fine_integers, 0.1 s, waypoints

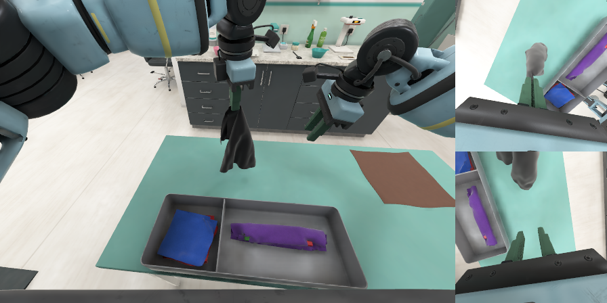R 520 -225 1073, 16 17 -97, 98 -12 14, 28. L 558 -19 1132, 13 -1 -99, -96 -24 -13, 2. Base. Head 0 46. Camera 178 0 1348, 70 0 -72, 0 -100 0
51988,-22501,107299,-23065,-20748,-3653,2833,55847,-1869,113209,-24179,18857,-1760,248,0,0,0,-8,8007

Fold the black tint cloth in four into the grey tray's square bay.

51995,-22462,107374,-23064,-20746,-3655,2833,55681,-2201,112788,-25887,16759,-1677,353,36,59,-1,-62,8004
